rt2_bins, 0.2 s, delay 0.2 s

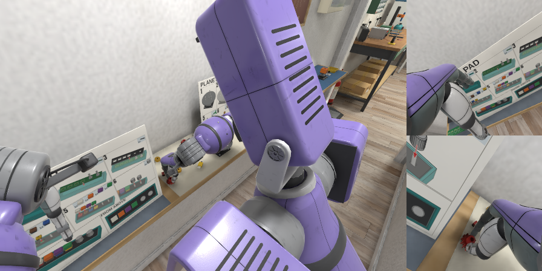R 476 -48 912, 0 1 -100, 100 -8 0, 6, tips 14 32 124, 16 62 125, 6 44 66, -10 41 58. L 391 308 1173, 0 0 -100, -100 0 0, 96, tips 15 12 123, 21 -106 124, 4 -106 125, -13 -107 122. Base. Camera 33 302 1544, 50 -62 -61, -76 -65 3

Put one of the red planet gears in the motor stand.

0 127 121 158 128 128 128 255 128 128 128 128 128 128 128 128 127 128 128 128 128 128 128 128 128 128 0 128 128 128 128 128 128 128 128 128 128 128 128 128 128 128
